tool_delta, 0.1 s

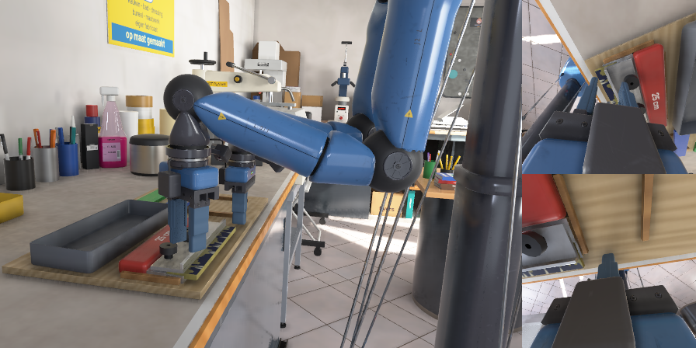R -38 288 917, 0 100 0, 19 0 98, 0. L -109 243 650, 0 100 1, -73 -1 69, 41. Camera 323, 1 20 98, 100 -4 0

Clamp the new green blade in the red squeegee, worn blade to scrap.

R500493500 L521472501501500549500
